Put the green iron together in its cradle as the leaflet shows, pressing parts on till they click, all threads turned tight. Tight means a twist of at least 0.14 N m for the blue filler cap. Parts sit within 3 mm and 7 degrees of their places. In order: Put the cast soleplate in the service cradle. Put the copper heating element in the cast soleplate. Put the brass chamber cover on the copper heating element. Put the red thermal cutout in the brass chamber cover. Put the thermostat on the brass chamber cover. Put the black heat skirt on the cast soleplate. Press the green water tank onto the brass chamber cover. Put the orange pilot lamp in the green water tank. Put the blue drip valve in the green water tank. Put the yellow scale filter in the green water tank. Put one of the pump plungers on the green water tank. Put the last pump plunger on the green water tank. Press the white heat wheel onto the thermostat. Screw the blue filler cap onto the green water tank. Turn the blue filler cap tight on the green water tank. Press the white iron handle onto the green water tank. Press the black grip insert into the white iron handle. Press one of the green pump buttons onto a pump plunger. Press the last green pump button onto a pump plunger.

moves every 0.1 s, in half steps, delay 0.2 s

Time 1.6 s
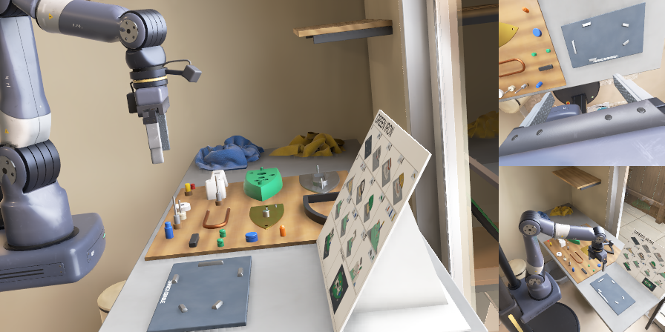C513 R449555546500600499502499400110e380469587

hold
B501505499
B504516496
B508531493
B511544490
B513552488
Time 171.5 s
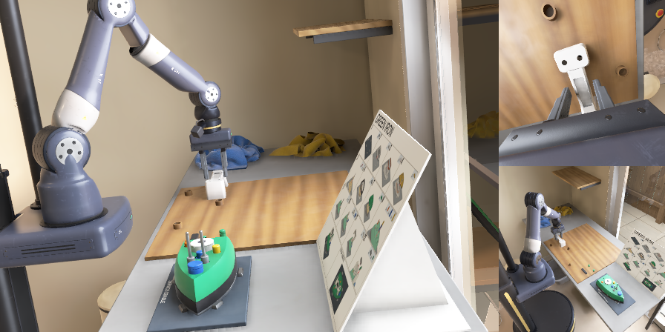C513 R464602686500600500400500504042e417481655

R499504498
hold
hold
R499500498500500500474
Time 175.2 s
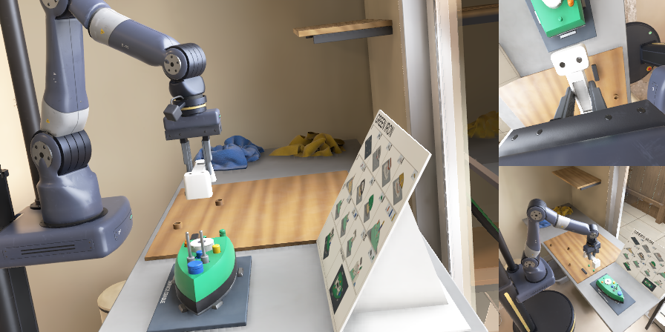C513 R463573572500600500400500504027e401472614

R500500398
R498500399
R498500399
R497500406
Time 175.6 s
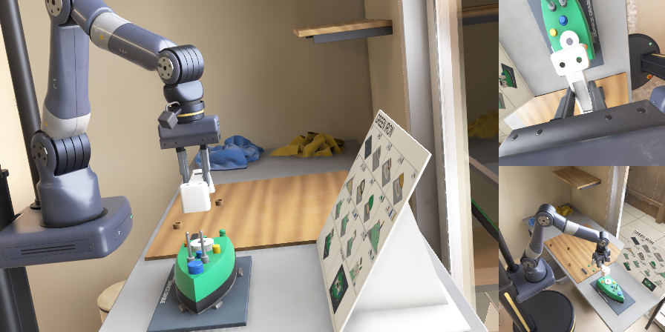C513 R463573549499600500400499504027e407477603

R499500414
R498500442
R498502471
R499502489
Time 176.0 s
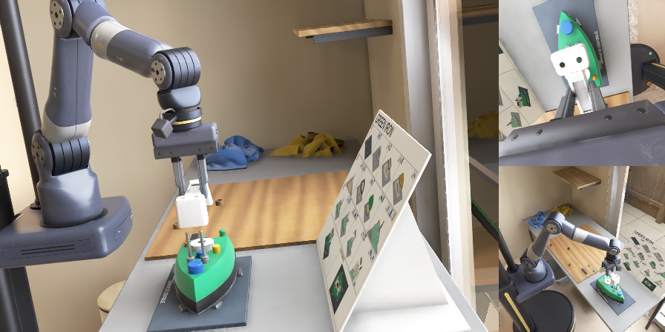C513 R462573529499600500400499504027e411484590

hold
hold
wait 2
R499498503
R500498504
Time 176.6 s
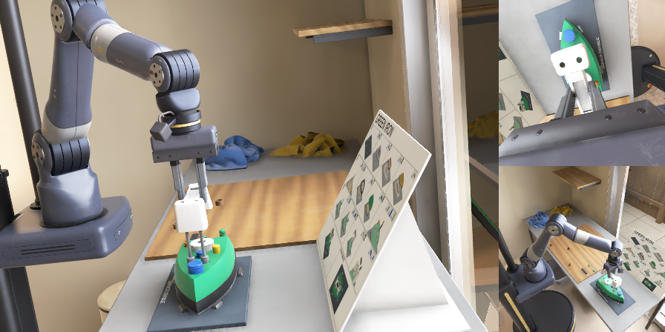C513 R462574527499600500400499504027e412486588

R500498504
hold
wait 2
R498502501
R498506501499500498500
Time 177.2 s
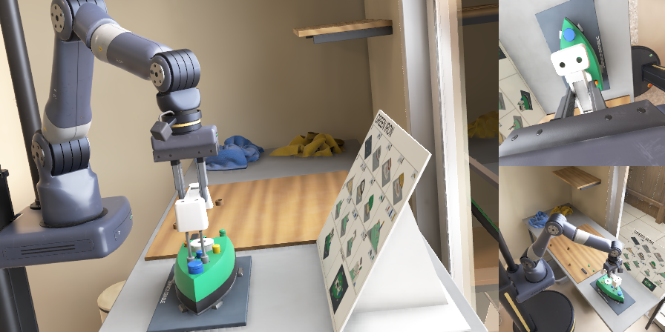C513 R462574527499600500400499504027e412485588

R498508501
R498508501
R500510500
R500510500
